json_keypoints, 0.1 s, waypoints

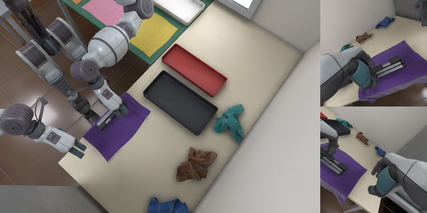R 409 -262 122, 8 1 -100, 99 13 8, 42, tips 21 27 153, 30 90 155, 6 89 155. L 403 -33 61, 0 -1 -100, -100 -7 0, 36, tips 21 -31 153, 29 -87 154, 6 -89 155. Base. Camera 784 -165 1047, -22 27 -94, 78 63 0
{"right": {"points": [399.3, -263.3, 241.8, 378.5, -266.4, 119.7, 439.5, -258.2, 124.7], "thumb": [21.0, 27.3, 152.8], "index": [30.2, 89.6, 154.9], "middle": [5.8, 89.5, 154.6]}, "left": {"points": [402.3, -32.7, 180.7, 374.6, -35.5, 60.7, 430.9, -31.5, 60.8], "thumb": [21.2, -31.0, 152.6], "index": [29.4, -86.5, 154.3], "middle": [5.8, -89.1, 154.6]}, "base": [0.0, 0.0, 0.000]}

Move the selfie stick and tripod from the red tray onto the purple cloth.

{"right": {"points": [398.9, -263.0, 241.9, 377.9, -266.1, 119.8, 439.2, -257.8, 124.8], "thumb": [21.2, 28.0, 152.9], "index": [30.2, 89.6, 154.8], "middle": [5.8, 89.5, 154.5]}, "left": {"points": [396.4, -45.3, 170.5, 375.5, -47.3, 50.5, 417.6, -45.3, 50.5], "thumb": [24.5, -57.8, 144.6], "index": [29.7, -67.4, 149.3], "middle": [6.0, -82.2, 152.3]}, "base": [0.0, 0.2, 0.000]}
